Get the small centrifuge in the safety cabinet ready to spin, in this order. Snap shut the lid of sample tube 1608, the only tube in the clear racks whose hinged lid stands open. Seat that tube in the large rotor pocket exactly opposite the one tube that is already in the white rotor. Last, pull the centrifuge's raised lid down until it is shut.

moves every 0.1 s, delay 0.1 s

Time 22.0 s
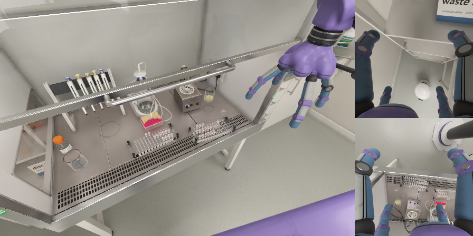C546 R590581354500600500402500519195t500390679i609500679m500609679r391500679 L280559313448580530520477595195t500610679i610500679m500390679r390500679

hold
Ri503500499r497500499
Ri513500494r487500494
Ri523500489r477500489
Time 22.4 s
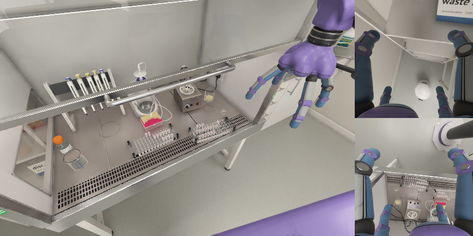C546 R590581354500600500402500519195t500390679i614500677m500609679r386500677 L280559313448580530520477595195t500610679i610500679m500390679r390500679

Ri526500486r474500486
Ri521500486r479500486
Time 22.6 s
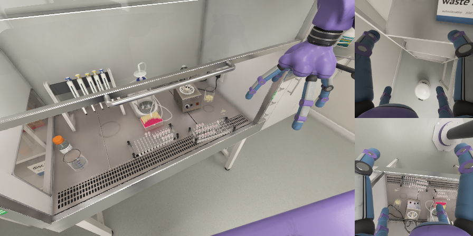C546 R590581354500600500402500519195t500390679i632500669m500609679r368500669 L280559313448580530520477595195t500610679i610500679m500390679r390500679

Ri514500489r486500489
Ri505500495r495500495
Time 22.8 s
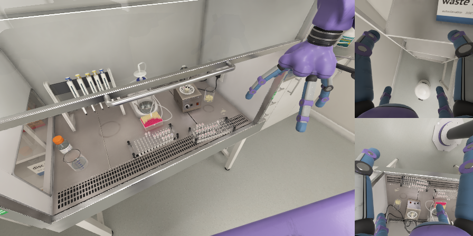C546 R590581354500600500402500519195t500390679i640500662m500609679r360500662 L280559313448580530520477595195t500610679i610500679m500390679r390500679

Ri506500494r494500494
Rt500501500m500499500
R497506501499496501500t500512500m500488500
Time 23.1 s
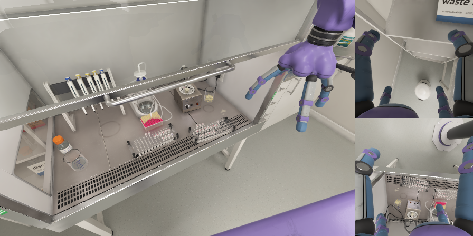C546 R590581354500600500402500519195t500391679i640500663m500609679r360500663 L280560313448580530520477595195t500610679i610500679m500390679r390500679

R494515504498490502500t500512500
R488527507497485506500t500510499m500489499
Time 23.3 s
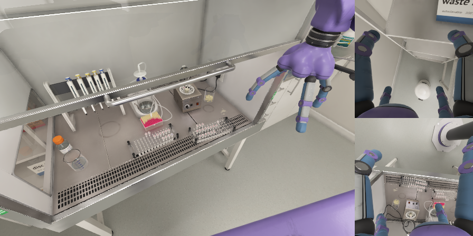C546 R589584354498600498401499512179t500401679i640500663m500599679r360500663 L280559313448580530520477595195t500610679i610500679m500390679r390500679

R480536511497481510500t500506500m500490500
R474542514498480513500t500505500m500489500
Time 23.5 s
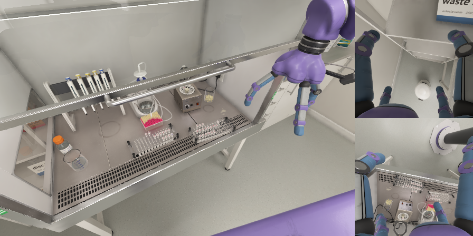C546 R584592356492600495400492498169t500405679i640500663m500594679r360500663 L279559313448580530520477595195t500610679i610500679m500390679r390500679

R471544517501481516500t500506500m500488500
R469547520504482520500t500507500m500489500
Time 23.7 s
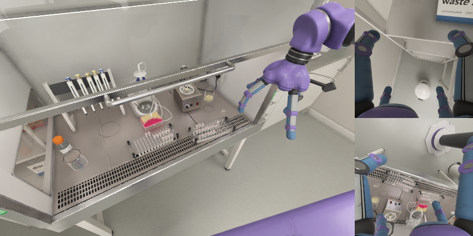C546 R578601359483598493403482484158t500408679i640500663m500586679r360500663 L280560313448580530520477595195t500610679i610500679m500390679r390500679

R472549524508484522500t500508500m500489500
R475547524511487523500t500508500m500488500
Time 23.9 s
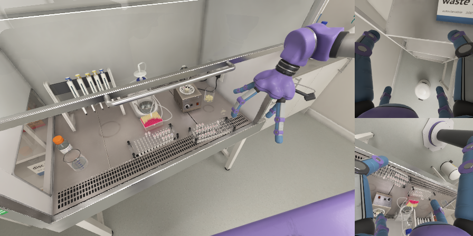C546 R572611364468595494410468471147t500413679i640500663m500580679r360500663 L280559313448580530520477595195t500610679i610500679m500390679r390500679

R480543521514489522500t500508500m500488500
R485540519515491521500t500508500m500488500
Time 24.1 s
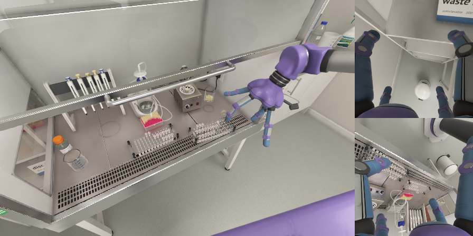C546 R567621368454589498419457461134t500419679i640500663m500572679r360500663 L280560313448580530520477595195t500610679i610500679m500390679r390500679

R488533514513494518500t500508500m500488500
R490526510512496514500t500508500m500488500
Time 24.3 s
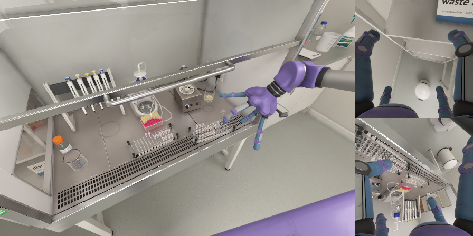C546 R564628371442582504427451452121t500424679i640500663m500565679r360500663 L280560313448580530520477595195t500610679i610500679m500390679r390500679

R490522507511496512500t500508500m500488500
R490522505511496512500t500511500m500488500
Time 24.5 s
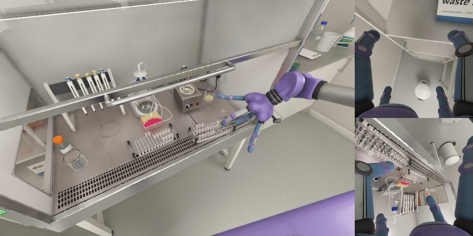C546 R562632373435575508434448446109t500429679i640500663m500558679r360500663 L279559313448580530520477595195t500610679i610500679m500390679r390500679

R488522502511497512500t500512500m500487500
R486521499512497513500t500512500m500487500
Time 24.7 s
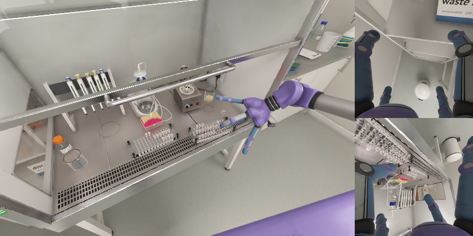C546 R559636373428568512440447440094t500437679i640500663m500550679r360500663 L280560313448580530520477595195t500610679i610500679m500390679r390500679

R485520498513497513500t500512500m500487500
R482518495514497515500t500512500m500487500
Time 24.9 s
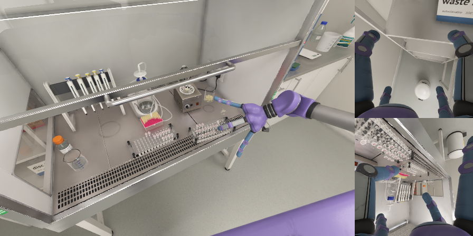C546 R556640373421560516447448433078t500444679i640500663m500542679r360500663 L280560313448580530520477595195t500610679i610500679m500390679r390500679

R478516492516498516500t500513500m500489500
R476514489519501516500t500513500m500494500
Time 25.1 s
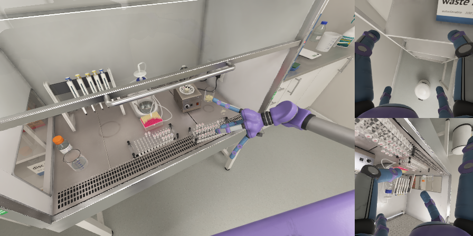C546 R551644371415548520455450426063t500453679i640500663m500535679r360500663 L280560313448580530520477595195t500610679i610500679m500390679r390500679

R476511488521506514500t500513500m500496500
R482513490519512508500t500512500
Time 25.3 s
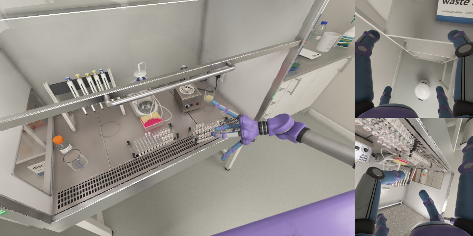C546 R546645369411534530457457421051t500461679i640500663m500532679r360500663 L280559313448580530520477595195t500610679i610500679m500390679r390500679

R489516494514516499500t500507496i504500496m500487494r496500496
R495516497508518493500t500504500i506500495m500499500r494500495
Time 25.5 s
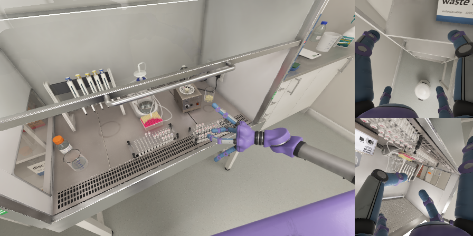C546 R543649368415530543448465422041t500468678i640500663m500529678r360500663 L280559313448580530520477595195t500610679i610500679m500390679r390500679

R500513499505517491500i505500496m500502501r495500496
R503509501504517491500
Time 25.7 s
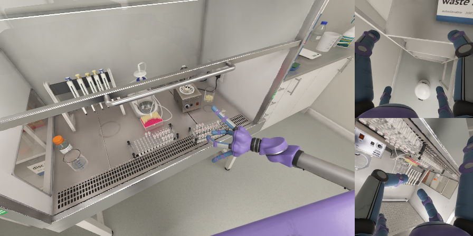C546 R543652369423533555437472428040t500469679i643500660m500528678r357500660 L280560313448580530520477595195t500610679i610500679m500390679r390500679

R506501504505517491500i503500497r497500497
R508494506506518492500m500501500
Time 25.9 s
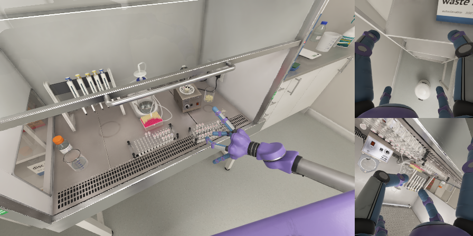C546 R545652370433535565427479435041t500469679i645500659m500530679r355500659 L280559313448580530520477595195t500610679i610500679m500390679r390500679

R512489508506519491500
R517482511507521490500
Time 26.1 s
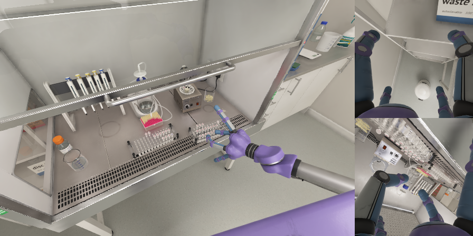C546 R548650372444536575418486445042t500469679i646500658m500530679r354500658 L280560313448580530520477595195t500610679i610500679m500390679r390500679

R521477513507521488500
R525476514505521486500
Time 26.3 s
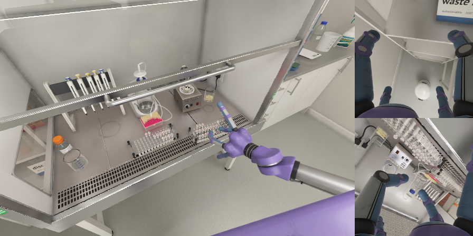C546 R552646375459536584409496458042t500469679i646500657m500530679r354500657 L280560313448580530520477595195t500610679i610500679m500390679r390500679

R524482513501517484500
R518491511495511483500
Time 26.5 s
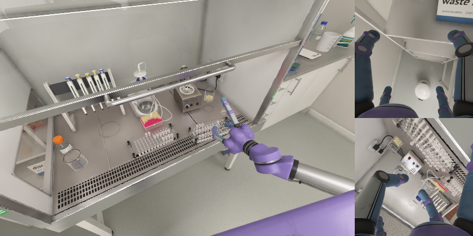C546 R558642378475539588405507470042t500469679i646500657m500531679r354500657 L280560313448580530520477595195t500610679i610500679m500390679r390500679

R511499509490505483500
R506504509487500484500
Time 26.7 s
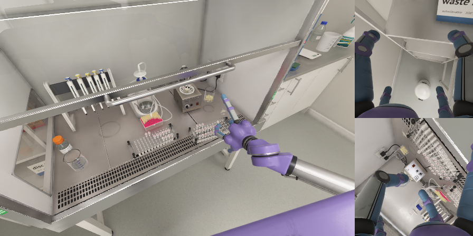C546 R561642379484548586405517473042t500469679i646500657m500531679r354500657 L280560313448580530520477595195t500610679i610500679m500390679r390500679

R503507511486495485500
R502509515485491486500
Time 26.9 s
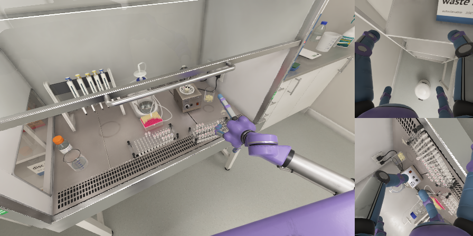C546 R562644381487558580409524468042t500469679i646500657m500531679r354500657 L280560313448580530520477595195t500610679i610500679m500390679r390500679

R501510520484488487500
R502510526483486489500
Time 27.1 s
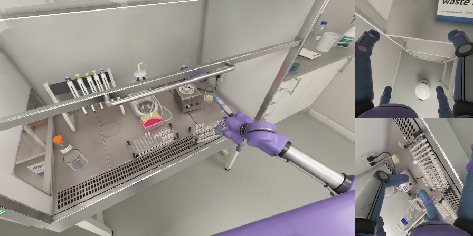C546 R562646385487568572414529457042t500469679i646500657m500531679r354500657 L280559313448580530520477595195t500610679i610500679m500390679r390500679

R502510530483485491500
R504511532484485492500
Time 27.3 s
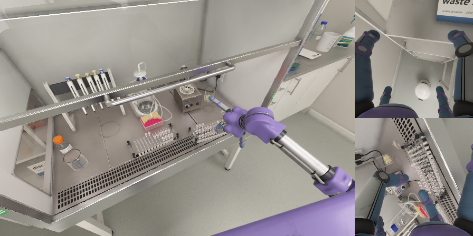C546 R563649391484578561422528444042t500469679i646500657m500531679r354500657 L280560313448580530520477595195t500610679i610500679m500390679r390500679

R505512533484485492500
R505514532483486492500
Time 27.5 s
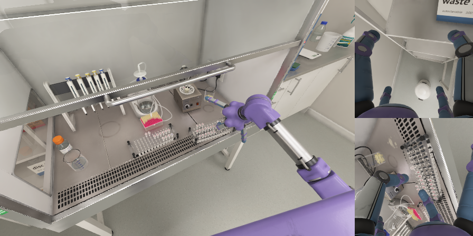C546 R564651398483585550430525433042t500469679i646500657m500531679r354500657 L280560313448580530520477595195t500610679i610500679m500390679r390500679

R504515530482487493500
R502513523485489494500
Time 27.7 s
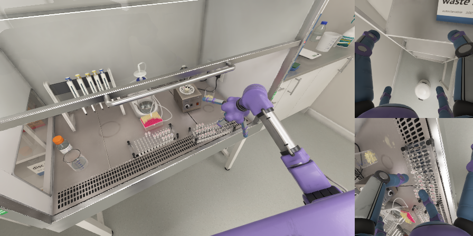C546 R564655403482592536439518423042t500469679i646500657m500531679r354500657 L280560313448580530520477595195t500610679i610500679m500390679r390500679

R501510515488492494500
R501506507493496496500
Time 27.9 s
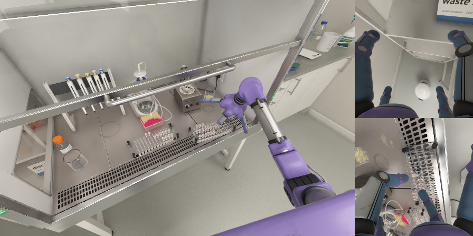C546 R564657407483595526445513417042t500469679i646500657m500531679r354500657 L280560313448580530520477595195t500610679i610500679m500390679r390500679

hold
R501501500500501499500
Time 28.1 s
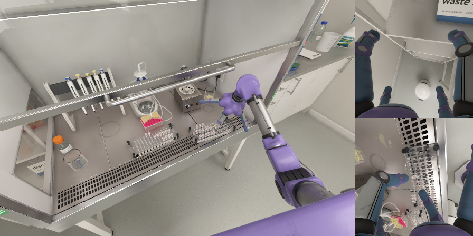C546 R564658407484596523446511416042t500469679i646500657m500531679r354500657 L280560313448580530520477595195t500610679i610500679m500390679r390500679

hold
hold
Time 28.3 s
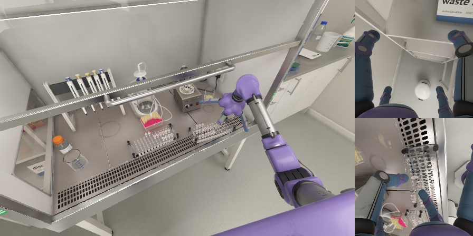C546 R564658407484596524446512417042t500469679i646500657m500531679r354500657 L280560313448580530520477595195t500610679i610500679m500390679r390500679

R500501500500496500500
R500503501499491500500
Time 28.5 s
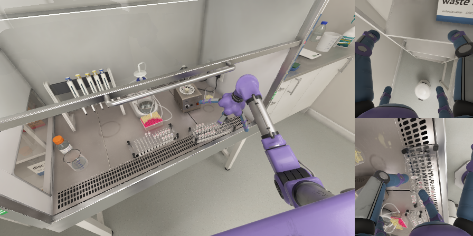C546 R564658407484596523448512416042t500469679i646500657m500531679r354500657 L280559313448580530520477595195t500610679i610500679m500390679r390500679

R500505502499487500500
R500506502499484500500
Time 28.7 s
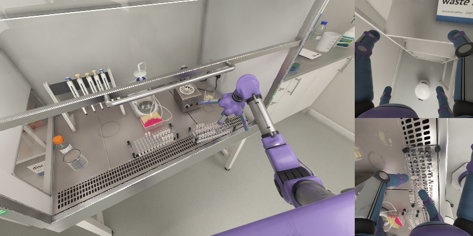C546 R564659407482596521456511411042t500469679i646500657m500531679r354500657 L280560313448580530520477595195t500610679i610500679m500390679r390500679

R499507501498483500500
R499507502498482500500
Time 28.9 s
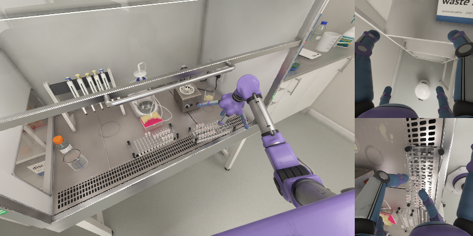C546 R564660408480596517468510406042t500469679i646500657m500531679r354500657 L280559313448580530520477595195t500610679i610500679m500390679r390500679

R499507502498482500500
R500506502498482500500
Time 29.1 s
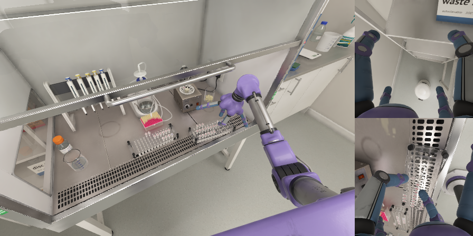C546 R564662408478597513481508402042t500469679i646500657m500531679r354500657 L280560313448580530520477595195t500610679i610500679m500390679r390500679

R498506502498482501500
R498507502498483500500
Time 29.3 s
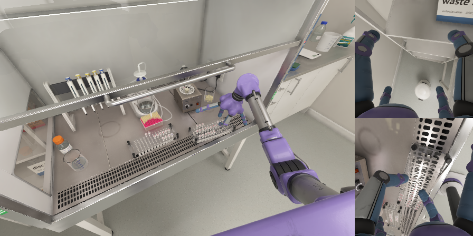C546 R563663408475597508494507400042t500469679i646500657m500531679r354500657 L280560313448580530520477595195t500610679i610500679m500390679r390500679

R499507502498483500500
R499507502498483500500
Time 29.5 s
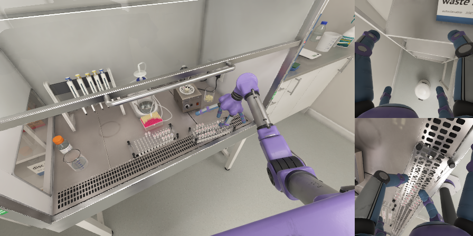C546 R563665408475597503507505400042t500469679i646500657m500531679r354500657 L280560313448580530520477595195t500610679i610500679m500390679r390500679

R500511502499488500500
R499516501499494500500
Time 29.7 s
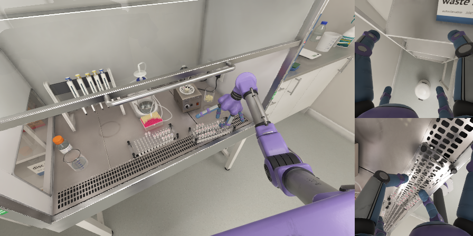C546 R563667409474597500517504402042t500469679i646500657m500531679r354500657 L280560313448580530520477595195t500610679i610500679m500390679r390500679

R500514498
R501507496
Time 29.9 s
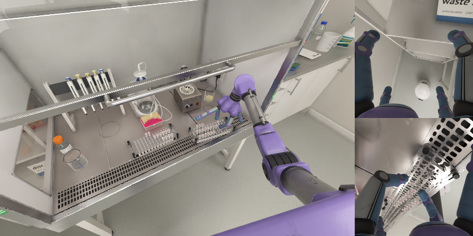C546 R563670408474597498519503402042t500469679i646500657m500531679r354500657 L280560313448580530520477595195t500610679i610500679m500390679r390500679

R502501494501500500500
R502499493
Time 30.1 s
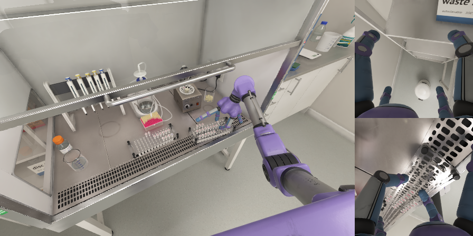C546 R563671407474597499519504402042t500469679i646500657m500531679r354500657 L280560313448580530520477595195t500610679i610500679m500390679r390500679

R501497493
R501496493
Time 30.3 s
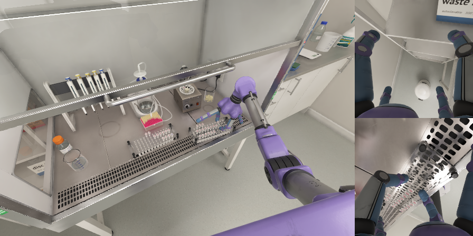C546 R563670406474597499519504402042t500469679i646500657m500531679r354500657 L280560313448580530520477595195t500610679i610500679m500390679r390500679

R501495493
R501494494
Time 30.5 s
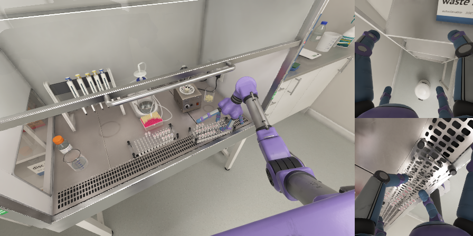C546 R564669404474597499519504402042t500469679i646500657m500531679r354500657 L280560313448580530520477595195t500610679i610500679m500390679r390500679

R502494494
R502495493
